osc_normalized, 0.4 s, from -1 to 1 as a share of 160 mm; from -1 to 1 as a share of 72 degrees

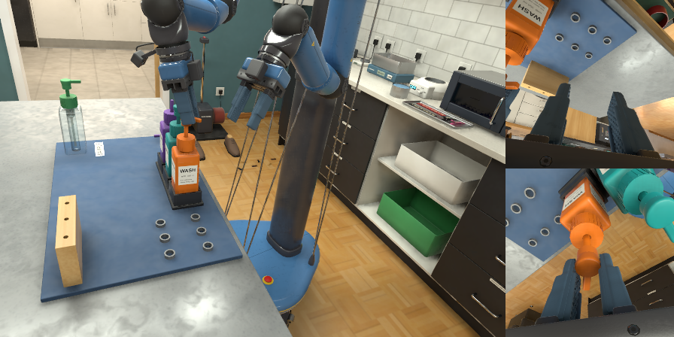R 506 230 236, -20 17 -97, -66 -75 0, 23. L 432 327 257, 55 17 -82, -30 95 0, 42. Base. Camera 830 881 532, -54 -68 -50, -82 57 12

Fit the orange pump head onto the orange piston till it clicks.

[-0.001, -0.005, -0.056, 0.000, 0.000, 0.000, 0.71, 0.000, 0.000, 0.000, 0.000, 0.000, 0.000, 0.10, 0.000, 0.000, 0.000]
